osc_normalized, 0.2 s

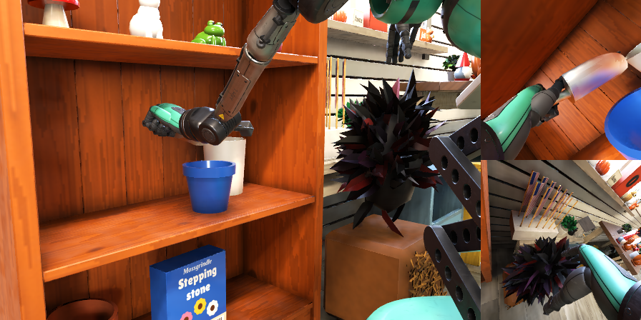R 505 77 769, 0 0 -100, 100 0 0, 96, tips 15 -12 123, 21 106 124, 4 106 125, -13 107 122, -28 104 102. L 311 666 571, 47 60 -64, -52 -39 -76, 0, tips 64 -96 79, 22 -37 60, 5 -41 66, -12 -41 59, -29 -45 51. Camera -580 473 660, 99 1 -15, 1 -100 -1

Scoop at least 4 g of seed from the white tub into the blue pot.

[0.000, 0.000, 0.000, 0.000, 0.000, 0.000, -1.00, 0.000, 0.000, 0.000, 0.000, 0.000, 0.000, 0.000, 0.000, 0.000, 0.000, 0.000, 0.000, 0.000, 0.000, 0.000, 0.050, -0.012, -0.040, -0.211, 0.011, 0.045, 1.00, 0.000, 0.000, 0.000, 0.000, 0.000, 0.000, 0.000, 0.000, 0.000, 0.000, 0.000, 0.000, 0.000, 0.000, 0.000]
